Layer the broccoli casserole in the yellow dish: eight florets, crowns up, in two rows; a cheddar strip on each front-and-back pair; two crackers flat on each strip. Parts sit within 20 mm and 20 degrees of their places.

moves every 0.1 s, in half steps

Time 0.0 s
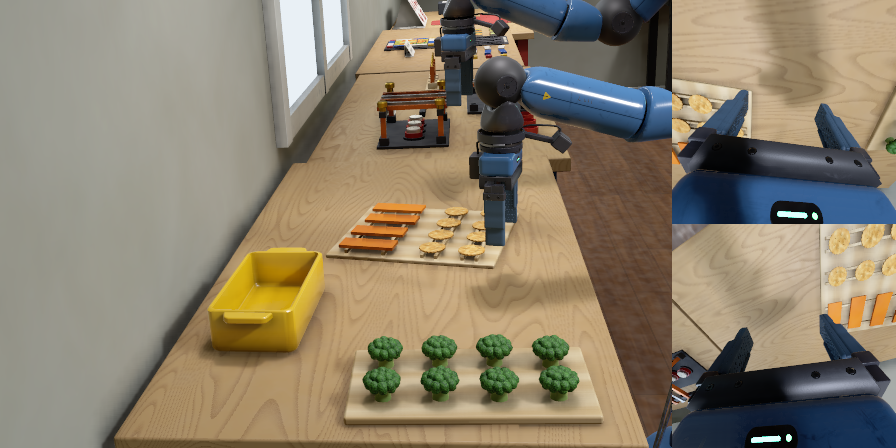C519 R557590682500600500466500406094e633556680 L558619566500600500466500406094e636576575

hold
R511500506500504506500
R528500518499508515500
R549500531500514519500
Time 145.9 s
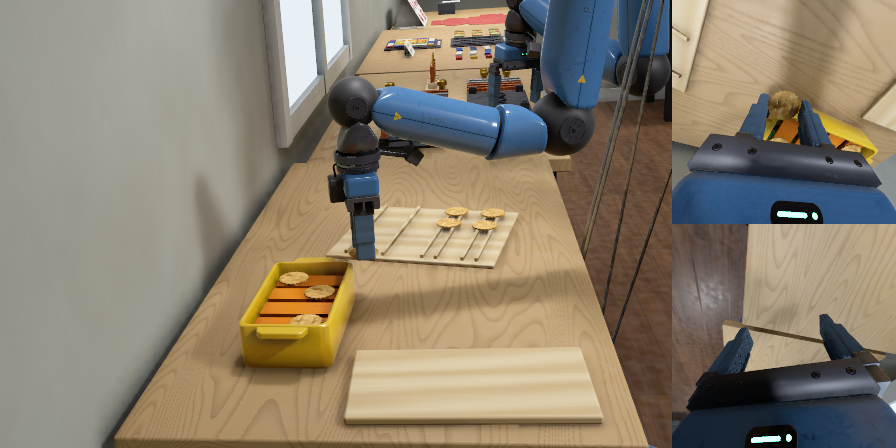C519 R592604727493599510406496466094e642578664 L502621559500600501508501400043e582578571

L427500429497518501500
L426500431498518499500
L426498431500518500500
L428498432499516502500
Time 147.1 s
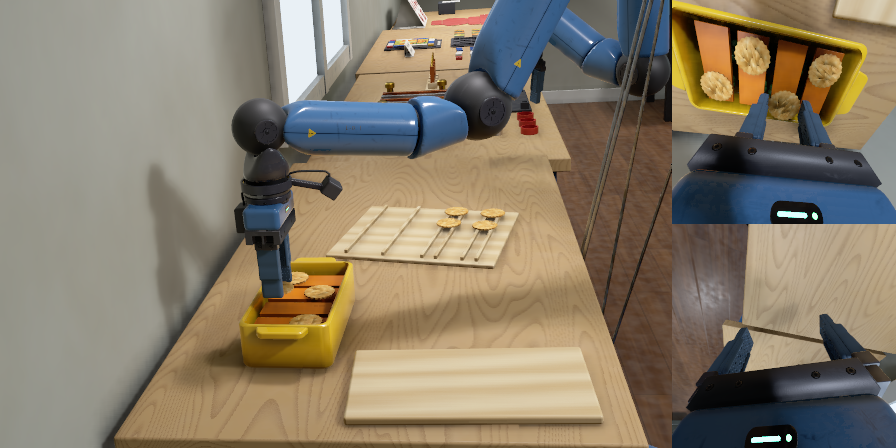C519 R592604727493599510406496466094e642578664 L473621531500600500484500401043e548566558

hold
hold
L500520500
L499536502
L499530502
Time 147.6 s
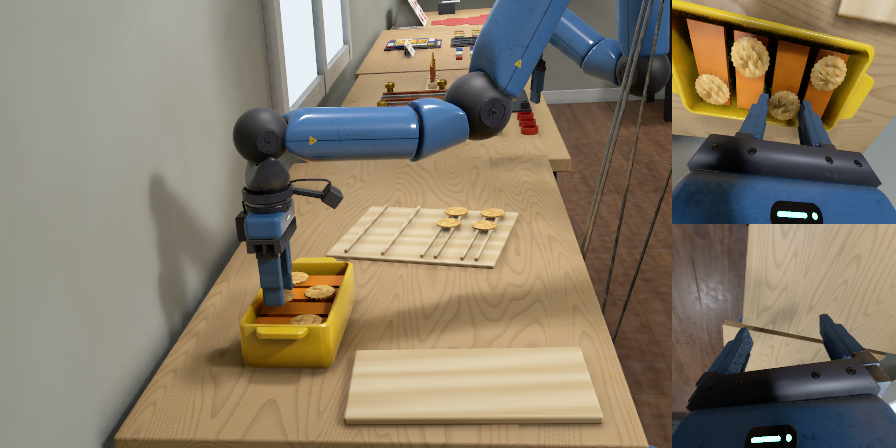C519 R592604727493599510406496466094e642578664 L473625532500600500484500401043e548566558

L500516500
hold
hold
hold
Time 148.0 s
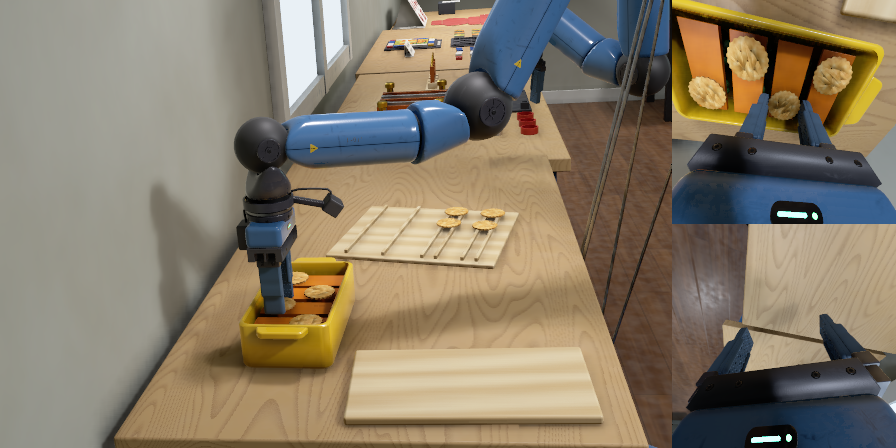C519 R592604727493599510406496466094e642578664 L473627532500600500484500401043e548566558

hold
L500500500500500500505
hold
hold
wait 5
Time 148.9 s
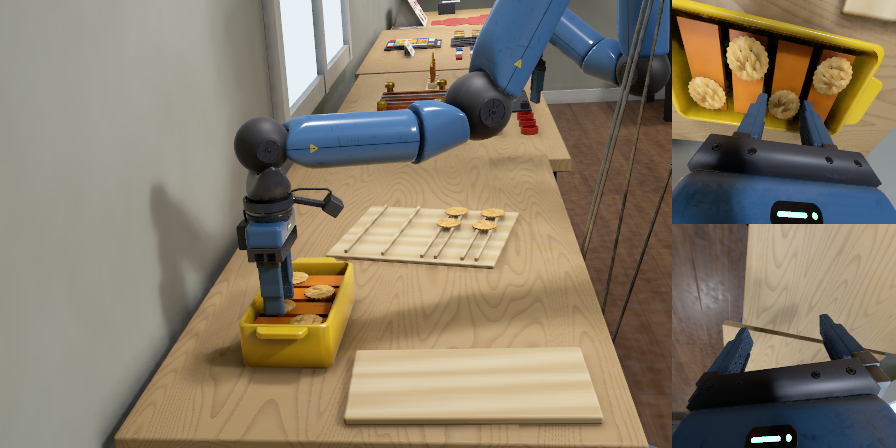C519 R592604727493599510406496466094e642578664 L473627532500600500484500401048e548566558

hold
hold
L500496500
L500482500
L501466503
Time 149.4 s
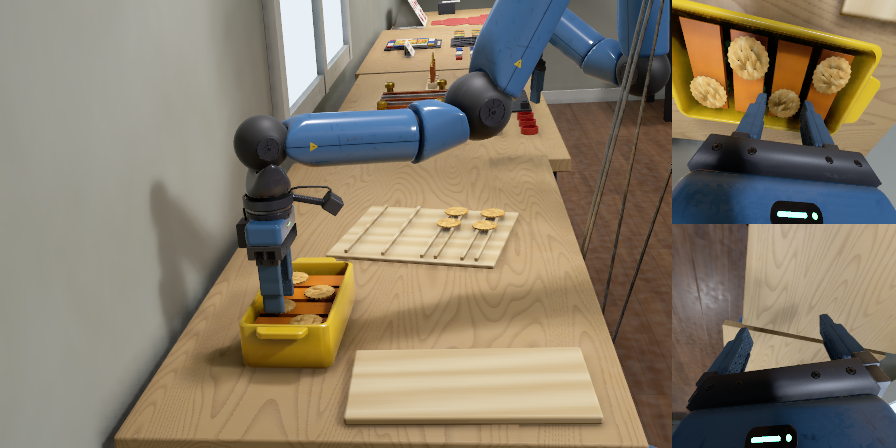C519 R592604727493599510406496466094e642578664 L473626532500600500484500401048e548566558

L511466516
L525476534
L541486556
L553494575
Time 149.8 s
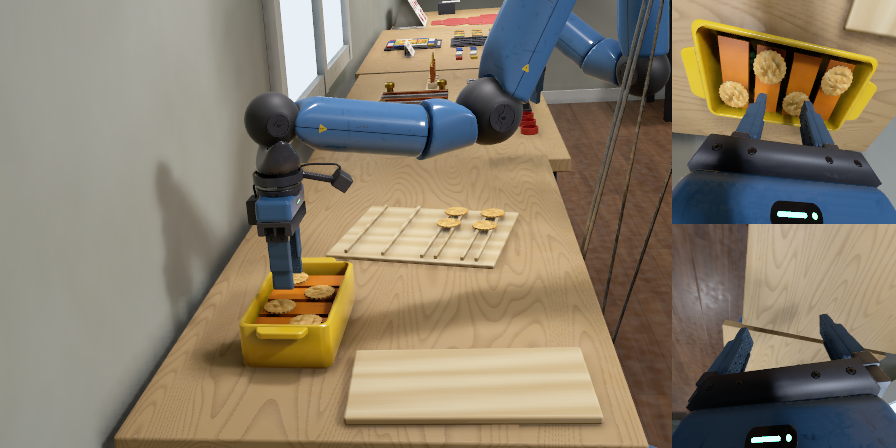C519 R592604727493599510406496466094e642578664 L478620539500600500484500401048e554570562

L559498583500502500500
L561500583
L563500584
L560502585
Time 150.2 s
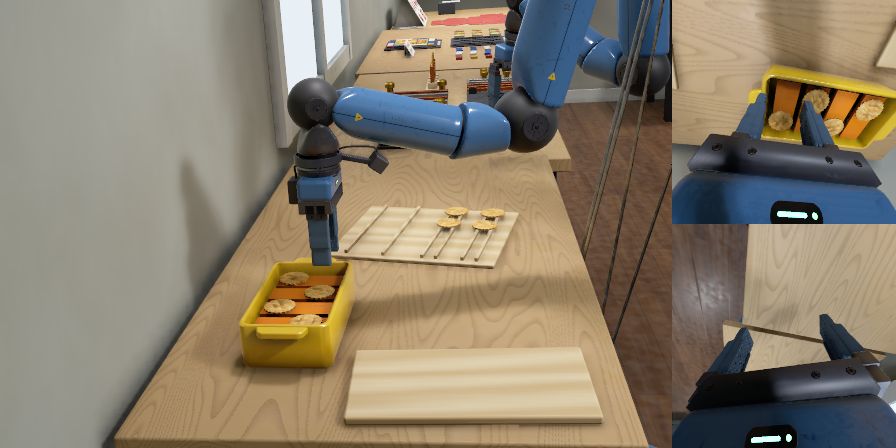C519 R592604727493599510406496466094e642578664 L492620557500600499483499401048e569576569

L560502585503502499500
L561500583
L560502585
L560504585500502500500
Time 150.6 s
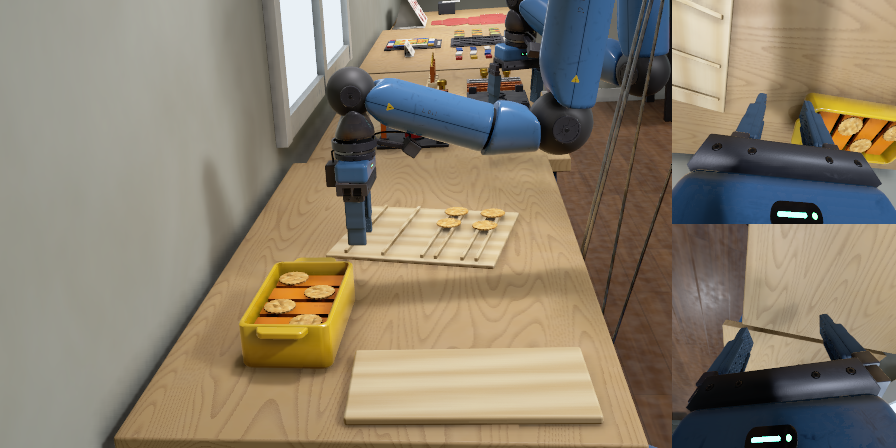C519 R592604727493599510406496466094e642578664 L505620576500600500482500402048e583578573

L560506585
L561510583
L561514583
L558516585
